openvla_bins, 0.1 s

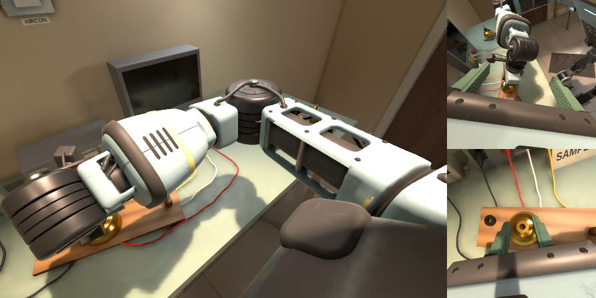R -253 126 407, -38 28 88, 79 -39 47, 39. L -284 62 137, 71 8 70, 29 87 -39, 110. Base. Camera 1218, 0 -77 -64

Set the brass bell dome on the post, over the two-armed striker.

128 129 129 128 128 128 91 128 128 128 128 128 128 255 128 128 128
